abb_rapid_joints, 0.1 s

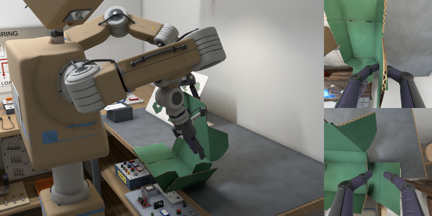R joints 109 17 -118 125 -67 -24 -70, 401 -167 153, 45 2 -89, -7 -100 -6, 25, tips 0 -21 146, 0 20 147. L joints 117 -3 -131 65 -38 45 -6, 482 27 232, 0 -29 -96, 100 -1 0, 0, tips 0 11 144, 0 -2 144. Torso joints 580. Base. Camera -185 -1086 659, 42 85 -30, 89 -45 -2
T_ROB_R: MoveAbsJ [108.7,17.1,-118.3,124.7,-67.3,-24.3,-70.2], vmax, fine, tool0;
T_ROB_R: g_MoveTo 24.9;
T_ROB_R: Set_thumb [0.0,-21.1,145.7];
T_ROB_R: Set_index [0.0,20.4,146.7];
T_ROB_L: MoveAbsJ [116.6,-3.3,-130.6,65.3,-38.4,44.5,-5.6], vmax, fine, tool0;
T_ROB_L: g_MoveTo 0.0;
T_ROB_L: Set_thumb [0.0,10.9,144.1];
T_ROB_L: Set_index [0.0,-1.9,144.2];
Set_torso [579.8];
Set_base [0.0,0.0,0.0];

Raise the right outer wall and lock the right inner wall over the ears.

T_ROB_R: MoveAbsJ [106.9,11.3,-117.6,117.9,-66.3,-22.8,-70.6], vmax, fine, tool0;
T_ROB_R: g_MoveTo 26.0;
T_ROB_R: Set_thumb [0.0,-21.5,145.8];
T_ROB_R: Set_index [0.0,21.2,146.8];
T_ROB_L: MoveAbsJ [116.5,-3.3,-130.6,65.4,-38.4,44.4,-5.6], vmax, fine, tool0;
T_ROB_L: Set_thumb [0.0,-13.2,130.7];
T_ROB_L: Set_index [0.0,31.2,118.9];
